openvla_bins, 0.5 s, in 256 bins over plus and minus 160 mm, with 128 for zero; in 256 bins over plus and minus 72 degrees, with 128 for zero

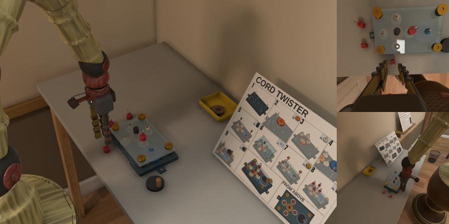R -204 74 1423, 1 77 64, 54 53 -65, 32. Base. Camera 1034, -1 -77 -64

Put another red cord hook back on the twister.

128 148 145 128 128 128 63 128 128 128
